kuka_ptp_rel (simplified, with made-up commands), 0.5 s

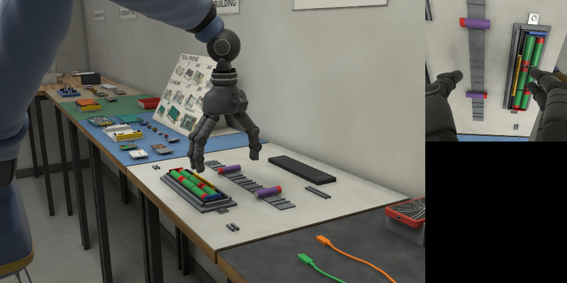R joints -11 134 21 120 -70 39 -34, 576 -445 78, 0 1 -100, -99 10 0, 131, tips 0 -78 177, 15 76 178, -15 76 178. Torso joints 371. Base. Camera -20 -1338 402, 51 82 -25, 84 -54 -3

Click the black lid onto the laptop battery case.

PTP_REL {A1 -11.26, A2 5.74, A3 3.01, A4 -14.26, A5 1.82, A6 1.73, A7 -5.26}
GRIP(97.0)
SET_thumb({thumb_x 0.0, thumb_y 11.3, thumb_z 0.8})
SET_index({index_x 0.0, index_y -18.1, index_z 0.6})
SET_middle({middle_x 0.0, middle_y -18.4, middle_z 0.6})
SET_torso({t1 -0.9})
